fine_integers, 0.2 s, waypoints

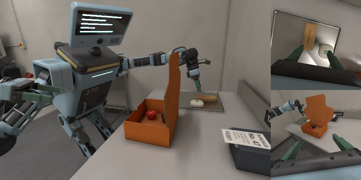R 330 -380 242, 61 72 -34, 77 -63 4, 110. L 680 300 104, 29 5 -96, 18 -98 0, 80. Base. Camera 828 -599 376, -54 78 -30, 83 55 -8
33011,-37960,24223,-20173,-9897,-14518,11000,67965,30035,10350,-30684,-2832,-4620,8034,0,0,0

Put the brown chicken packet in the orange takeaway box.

32996,-37940,24204,-20165,-9895,-14516,11000,70869,33232,8508,-30526,-3237,-4699,8034,-1,-1,1
